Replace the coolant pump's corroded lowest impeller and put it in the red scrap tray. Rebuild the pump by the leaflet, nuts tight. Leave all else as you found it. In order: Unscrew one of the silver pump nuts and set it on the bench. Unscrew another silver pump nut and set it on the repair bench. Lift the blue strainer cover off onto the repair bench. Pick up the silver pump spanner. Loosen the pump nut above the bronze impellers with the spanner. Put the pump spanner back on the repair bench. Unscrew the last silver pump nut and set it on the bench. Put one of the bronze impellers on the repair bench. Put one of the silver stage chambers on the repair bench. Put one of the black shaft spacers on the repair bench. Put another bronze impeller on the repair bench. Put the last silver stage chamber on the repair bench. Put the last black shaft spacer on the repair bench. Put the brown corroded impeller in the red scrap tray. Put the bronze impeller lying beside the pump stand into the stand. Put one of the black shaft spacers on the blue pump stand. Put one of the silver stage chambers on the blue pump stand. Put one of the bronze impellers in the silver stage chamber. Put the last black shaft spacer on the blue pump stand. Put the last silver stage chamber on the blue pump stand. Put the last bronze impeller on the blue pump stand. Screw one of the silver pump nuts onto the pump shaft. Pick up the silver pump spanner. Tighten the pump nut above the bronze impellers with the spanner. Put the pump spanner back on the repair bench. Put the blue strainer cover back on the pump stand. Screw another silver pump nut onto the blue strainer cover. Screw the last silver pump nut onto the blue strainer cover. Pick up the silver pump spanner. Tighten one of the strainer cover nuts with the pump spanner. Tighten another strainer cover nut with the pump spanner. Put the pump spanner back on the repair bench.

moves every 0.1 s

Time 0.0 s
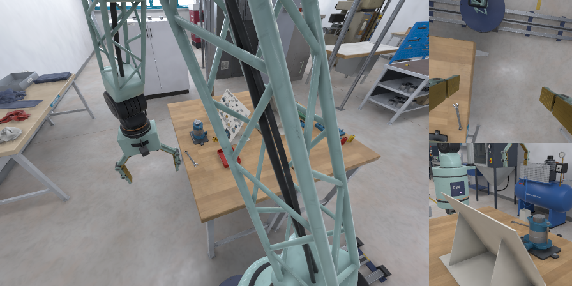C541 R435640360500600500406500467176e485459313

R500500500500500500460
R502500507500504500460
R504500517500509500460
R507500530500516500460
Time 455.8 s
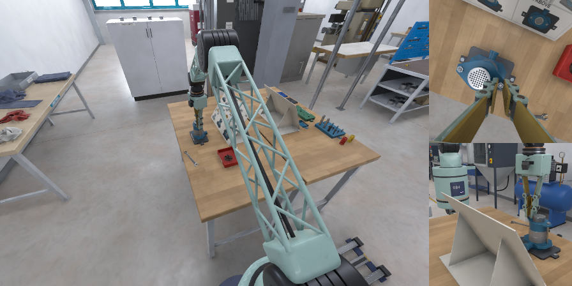C541 R471676499500600500549500413012e501532401

R500500501499540500500
R500501501498540501500
R500501501499540501500
R501501501499539500500
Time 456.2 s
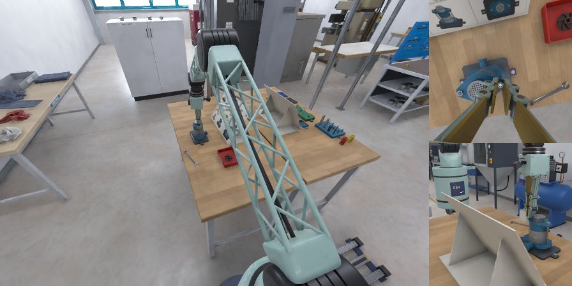C541 R471676499500600501491501400012e501532401

R501501500499539500500
R501501500500539500500
R501501500501539500500
R500501500500539500500
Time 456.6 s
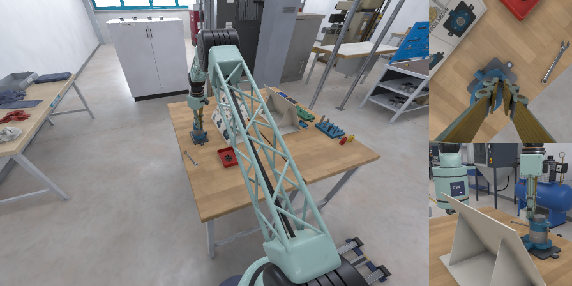C541 R471676499499600501442500419012e501532401

R500501500499539500500
R500501500499538500500
R500501500500538500500
R500501500500539500500
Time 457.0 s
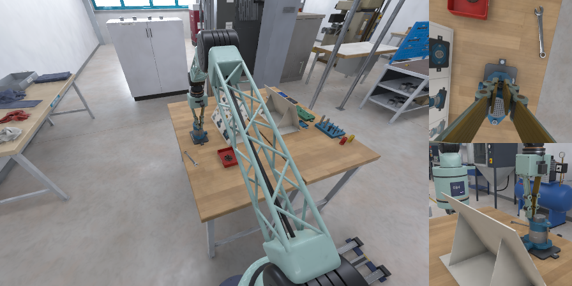C541 R471676499500600500404500473012e501533401

R500500500500539500500
R500500500499539500500
R500500500500539500500
R500500500500539500500
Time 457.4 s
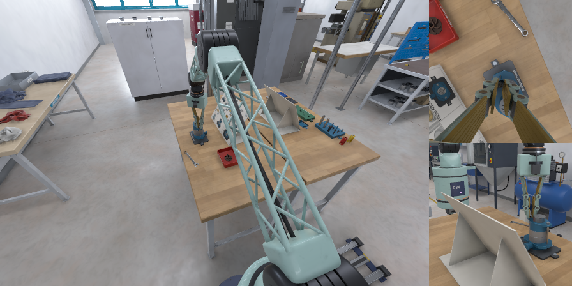C541 R471676499500600500406500533012e501533401

R500500500500538500500
R499500500500538500500
R499500500500539500500
R499500500500539501500
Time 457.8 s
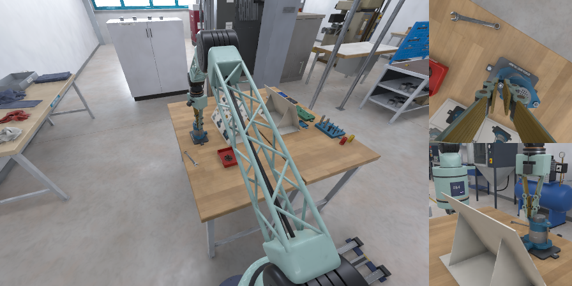C541 R471676499501600500440500580013e500533401

R500500500500540501500
R501501501499540501500
R501501501498540501500
R501501501499540500500
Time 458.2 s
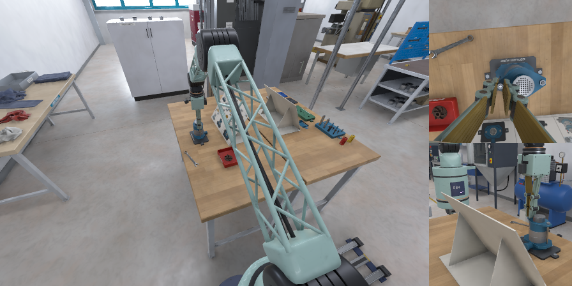C541 R471676499500600501496499600012e501532400

R501501501499540500500
R501501500499540500500
R501501500500536500500
R501501499501527500500
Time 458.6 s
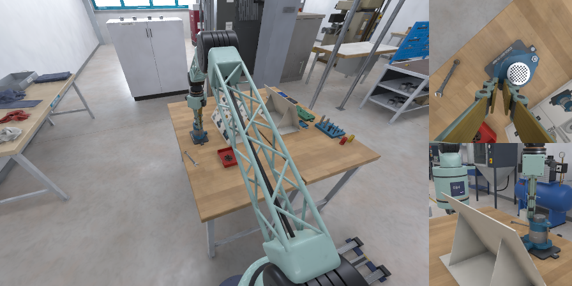C541 R471676499500600500553500585012e501534401

R502501499500516500500
R501501499499507499500
R501501499499502499510
R501501499500500500505
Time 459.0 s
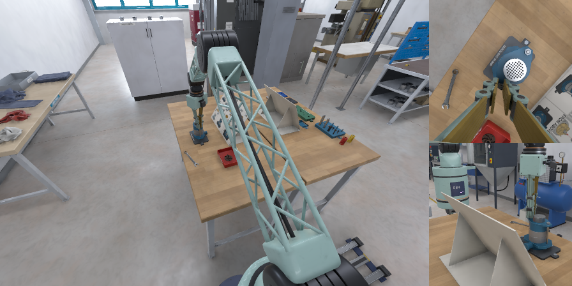C541 R471676499500600500566500575012e501533401

hold
hold
hold
hold
hold
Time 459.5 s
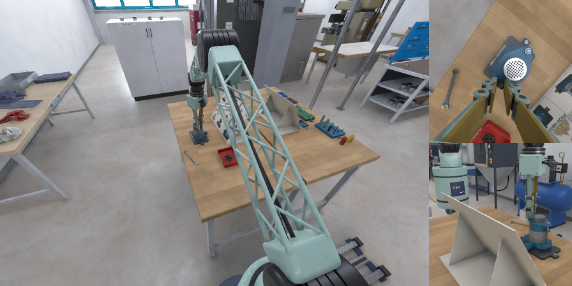C541 R471676499500600500566500575018e501533401

hold
R500491500
R500483500500499500500
R500484500500495500500
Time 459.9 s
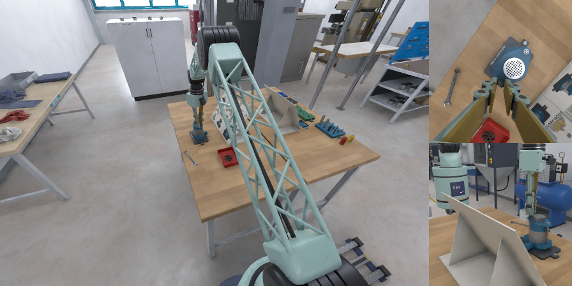C541 R471671499500600500564500576018e501531400

R500493500500490500500
R500499501499480500500
R500499500500469500500
R500500500500463500500
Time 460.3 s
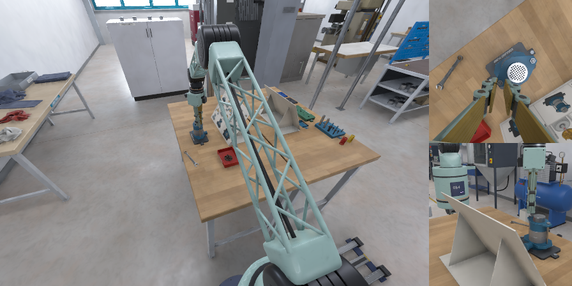C541 R471670499500600500533500595018e501530399

R500501500500461500500
R500500501500460500500
R500500500500460500500
R500500500500460500500
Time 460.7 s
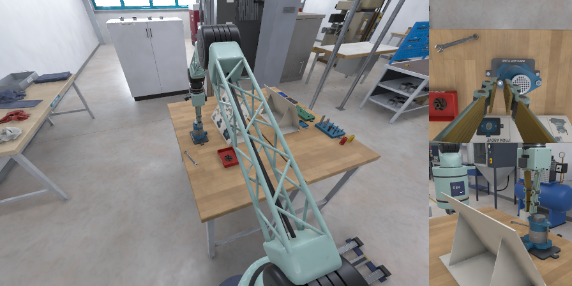C541 R471670499500600500472500596018e501530399

R500500500500459500500
R500500500500460500500
R500500500500460500500
R500500500500460500500
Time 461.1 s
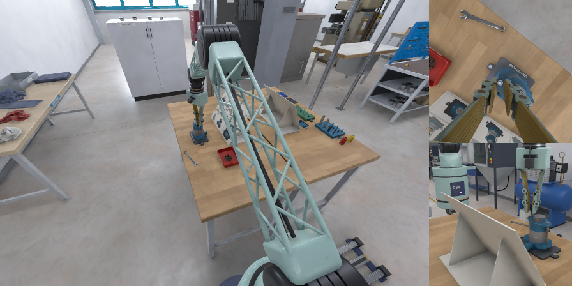C541 R471670499500600500421500561018e501530399

R500500500500460500500
R500500500500460500500
R500500500500460500500
R500500500500460500500
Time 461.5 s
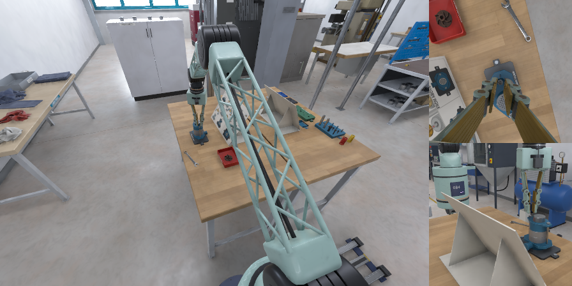C541 R471670499500600500400500504018e501530399

R500500500500460500500
R500500500500460500500
R500501500500460500500
R500501500500460500500
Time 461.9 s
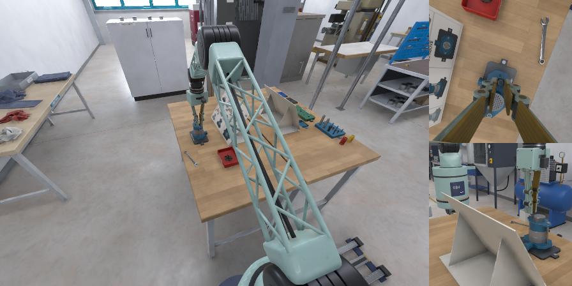C541 R471670499500600500417500445018e501530400

R500500500500460500500
R500500500500459500500
R500500500500460500500
R500500499500460500500
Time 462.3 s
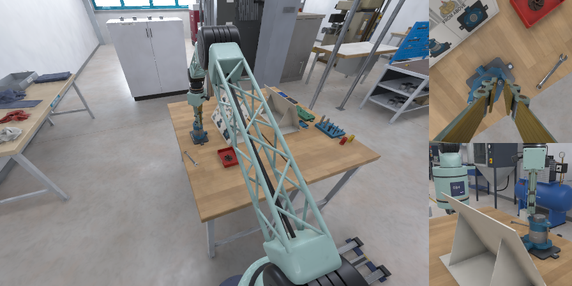C541 R471670499500600500465499406018e501530400

R500500499500460500500
R500500500500460500500
R500500501500460500500
R500500500500460500500
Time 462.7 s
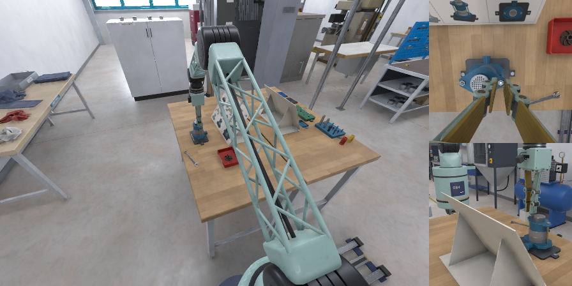C541 R471670499500600499526499403018e501530400

R500500500500460500500
R500500500500460500500
R500500500500459500500
R500500500500460500500
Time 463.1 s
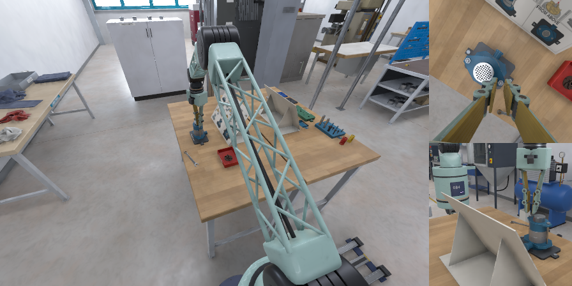C541 R471670499500600500578499437018e501530400

R500500500500462501500
R500500500500465501500
R501502500500474500500
R500504500500485500500
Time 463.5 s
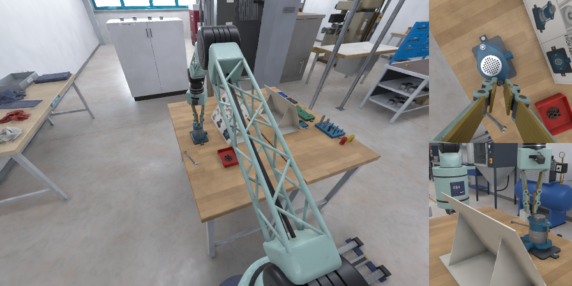C541 R471671499500600500598500478018e501530400

R500510500500494500500
R500515500
R500514500500500500500
R500506500500500500491
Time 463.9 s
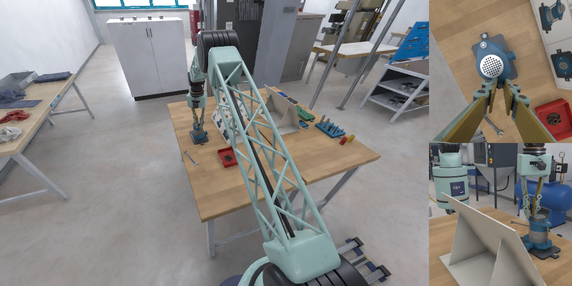C541 R471676499500600499598500482018e501533401

hold
hold
hold
hold
R500501500500500500496
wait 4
